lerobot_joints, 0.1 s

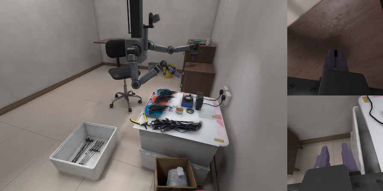R joints 5 17 -15 132 6 -79 16, 535 -209 629, 83 0 -55, 1 -100 0, 28. L joints 71 20 2 31 25 -104 93, 680 498 626, 2 -2 -100, 69 72 0, 6. Torso joints 8. Base. Camera 588 -1574 1144, -27 83 -49, 95 31 -1
{"right_j1.pos": 5.3, "right_j2.pos": 16.6, "right_j3.pos": -14.7, "right_j4.pos": 132.3, "right_j5.pos": 5.9, "right_j6.pos": -79.3, "right_j7.pos": 16.1, "right_grip.pos": 30, "left_j1.pos": 71.3, "left_j2.pos": 19.5, "left_j3.pos": 2.2, "left_j4.pos": 31.4, "left_j5.pos": 24.6, "left_j6.pos": -104.3, "left_j7.pos": 93.2, "left_grip.pos": 6, "t1.pos": 8.1, "forward.pos": 0.0, "left.pos": 0.0, "turn_left.pos": 0.0}

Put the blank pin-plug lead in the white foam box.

{"right_j1.pos": 5.0, "right_j2.pos": 16.0, "right_j3.pos": -14.1, "right_j4.pos": 132.5, "right_j5.pos": 5.6, "right_j6.pos": -79.2, "right_j7.pos": 15.5, "right_grip.pos": 30, "left_j1.pos": 70.9, "left_j2.pos": 19.4, "left_j3.pos": 2.1, "left_j4.pos": 32.1, "left_j5.pos": 24.9, "left_j6.pos": -104.6, "left_j7.pos": 93.1, "left_grip.pos": 0, "t1.pos": 8.1, "forward.pos": -10.3, "left.pos": -23.6, "turn_left.pos": 0.6}
